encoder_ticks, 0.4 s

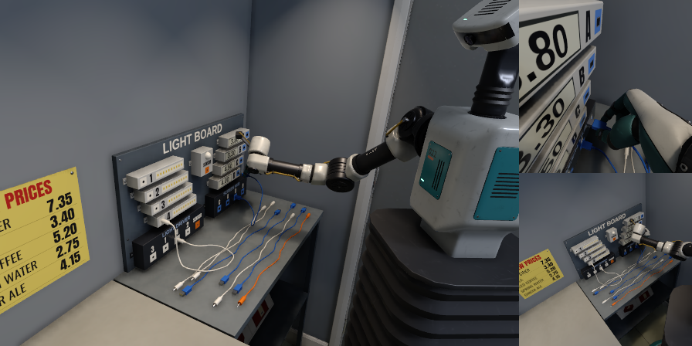R joints 22 40 68 -7 -84 119, 444 -677 154, 40 -25 -88, -54 -84 0, 3, tips 15 34 125, 16 60 126, 6 45 62, -10 44 55, -22 42 51. Torso joints 457. Base. Camera 512 654 701, -8 -92 -38, -100 6 6
2303,2504,2818,1964,1097,3402,3,15,34,125,16,60,126,6,45,62,-10,44,55,-22,42,51,457,0,0,2048

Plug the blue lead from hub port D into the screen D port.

2320,2499,2793,1947,1119,3368,0,16,51,120,18,42,120,6,44,63,-11,43,56,-21,41,51,457,0,0,2048
